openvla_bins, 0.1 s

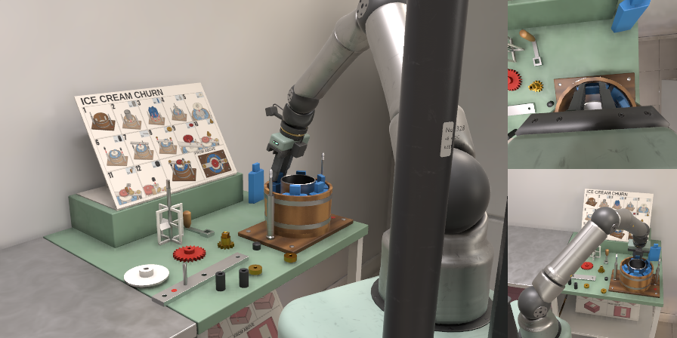R 65 14 1318, -25 84 47, 66 -20 72, 25. Base. Camera 512, -1 -96 -27

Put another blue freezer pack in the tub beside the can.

128 128 128 128 128 128 93 128 128 128
